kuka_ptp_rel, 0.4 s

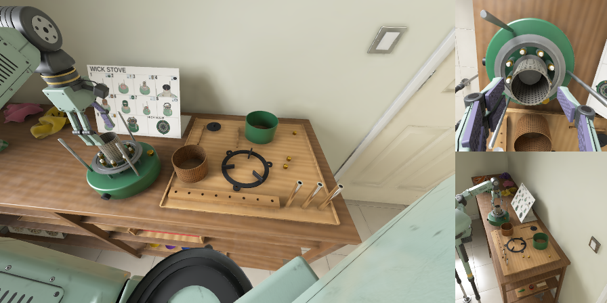R joints -59 111 74 84 70 107 88, 736 119 203, 0 0 -100, 88 -48 0, 73. Torso joints 606. Base. Head -28 46. Camera 227 -38 506, 61 -33 -72, -47 -88 0

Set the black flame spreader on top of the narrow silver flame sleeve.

PTP_REL {A1 8.25, A2 3.58, A3 -0.61, A4 -2.35, A5 -3.18, A6 1.32, A7 -6.97}
GRIP(31.9)
